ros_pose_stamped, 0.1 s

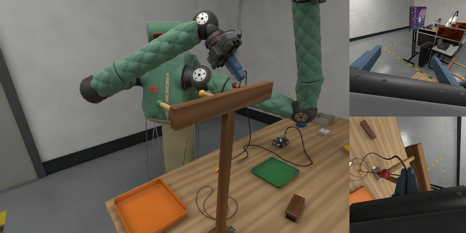R 583 500 537, 34 62 -70, 45 55 70, 2. L 455 712 770, 98 17 -7, 15 -96 -22, 110. Camera 1196 538 652, -85 -36 -38, -37 93 -4
right_pose: {position: {x: 0.5829, y: 0.4999, z: 0.5367}, orientation: {x: 0.288, y: 0.877, z: 0.379, w: 0.068}}
right_gripper: {position: 0.0016}
left_pose: {position: {x: 0.4549, y: 0.7122, z: 0.7702}, orientation: {x: -0.732, y: 0.016, z: -0.668, w: 0.133}}
left_gripper: {position: 0.1100}

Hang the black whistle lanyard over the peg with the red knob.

right_pose: {position: {x: 0.6007, y: 0.5086, z: 0.5306}, orientation: {x: 0.298, y: 0.872, z: 0.387, w: 0.044}}
right_gripper: {position: 0.0000}
left_pose: {position: {x: 0.4552, y: 0.7124, z: 0.7700}, orientation: {x: -0.732, y: 0.017, z: -0.668, w: 0.133}}
